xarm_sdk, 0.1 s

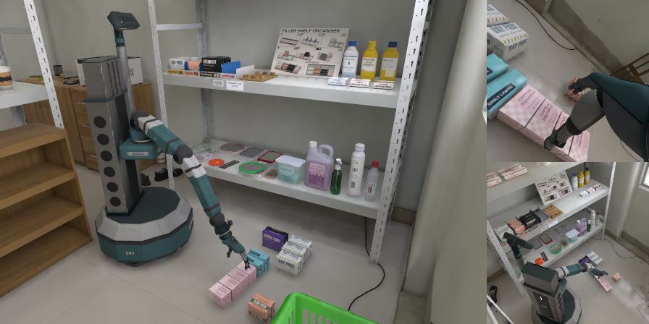R 587 -378 157, 1 1 -100, 79 -61 0, 96, tips 15 -15 121, 21 109 122, 4 110 124. Base. Camera 683 -1653 1253, -4 92 -40, 100 4 -1
arm.set_servo_cartesian([587.0, -378.2, 157.0, 179.9, -0.5, 52.3])
arm.set_gripper_position(850)
arm.move_thumb(14.9, -15.5, 121.4)
arm.move_index(21.4, 109.4, 122.4)
arm.move_middle(4.1, 109.7, 123.6)
base.move(0.0, 0.0, 0.0)

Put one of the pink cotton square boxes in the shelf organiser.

arm.set_servo_cartesian([587.0, -378.2, 134.6, 179.9, -0.5, 52.4])
arm.move_thumb(15.0, -15.4, 121.4)
arm.move_middle(4.1, 109.6, 123.5)
base.move(-0.1, 0.0, 0.0)
